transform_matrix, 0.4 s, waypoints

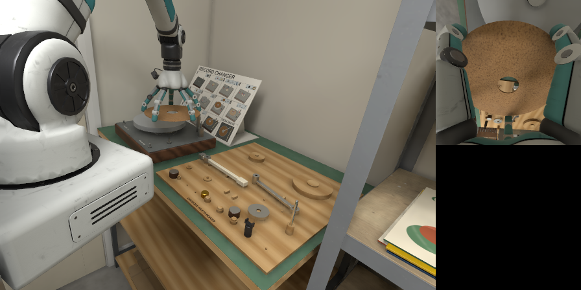R 590 205 158, 0 -2 -100, 41 -91 2, 158, tips 0 -103 139, 98 -32 138, 61 83 138, -61 84 137, -99 -32 138. Base. Camera -91 -349 436, 81 43 -41, 50 -86 8
matrix: 0.911 0.412 -0.004 0.590 0.412 -0.911 -0.024 0.205 -0.014 0.021 -1.000 0.158; gripper: 0.158; thumb: 0.000 -0.103 0.139; index: 0.098 -0.032 0.138; middle: 0.061 0.083 0.138; ring: -0.061 0.084 0.137; little: -0.099 -0.032 0.138
base: 0.000 0.000 0.000

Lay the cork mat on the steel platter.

matrix: 0.908 0.419 0.001 0.642 0.419 -0.908 -0.007 0.292 -0.002 0.006 -1.000 0.150; thumb: 0.000 -0.099 0.141; index: 0.092 -0.031 0.141; middle: 0.058 0.078 0.141; ring: -0.060 0.081 0.139; little: -0.093 -0.031 0.141
